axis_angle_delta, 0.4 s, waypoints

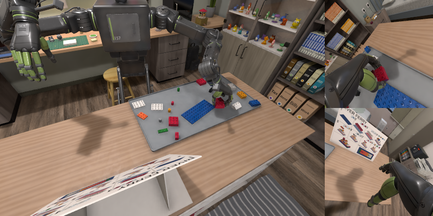R 485 -261 1116, 0 0 -100, 100 0 0, 96, tips 15 -12 123, 21 106 124, 4 106 125, -13 107 122, -28 104 102. L 505 451 859, 0 1 -100, -17 -99 -1, 42, tips 14 -19 124, 24 -75 125, 6 -76 125, -10 -42 56, -22 -41 52. Base. Camera 1009 51 1390, -69 13 -71, 17 99 1

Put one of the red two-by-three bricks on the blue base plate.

right position: 0.0 0.0 0.0
left position: -2.7 -2.9 0.0; rotation: -0.01 0.01 -1.00 30.2; gripper: 2.8; thumb: 0.3 -3.3 -1.0; index: -0.2 1.7 -0.4; middle: -0.1 1.6 -0.5; ring: 0.0 -0.2 -0.1; little: 0.0 -0.1 -0.1
base: 0.0 0.0 0.0
